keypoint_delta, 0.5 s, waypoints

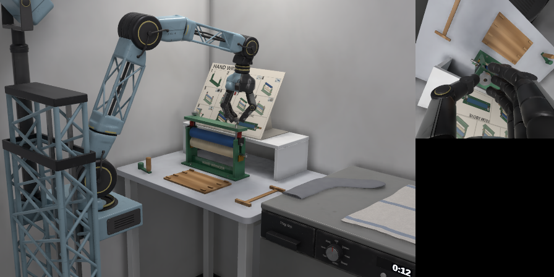R 119 491 2138, -8 100 3, -96 -9 25, 23, tips 0 -23 175, 30 15 176, 0 24 179, -30 15 176. Camera 754, 0 26 96, 100 0 0

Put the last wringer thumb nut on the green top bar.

R500512500486499504514502497t500508498i500500500m500490497r500500500
